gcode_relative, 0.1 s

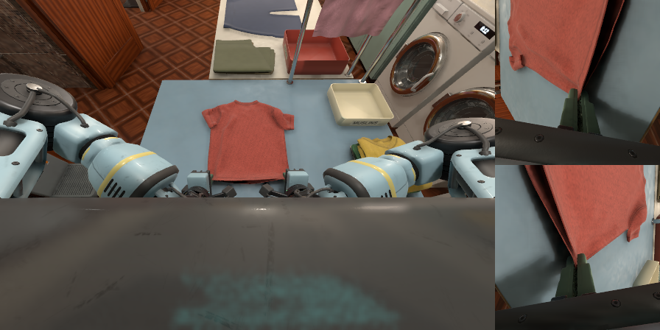R 371 -126 826, 71 0 -71, 71 0 71, 3. L 366 121 826, 70 -2 -71, -71 -1 -70, 3. Base. Head 0 63. Camera 166 0 1317, 45 0 -89, 0 -100 0

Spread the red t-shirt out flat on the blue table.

T1 G91 G1 X-0.6 Y0.0 Z0.1 A0.0 B0.5 C0.0 S12.6
T2 G91 G1 X-0.7 Y0.0 Z-0.2 A0.0 B0.5 C0.0 S9.9
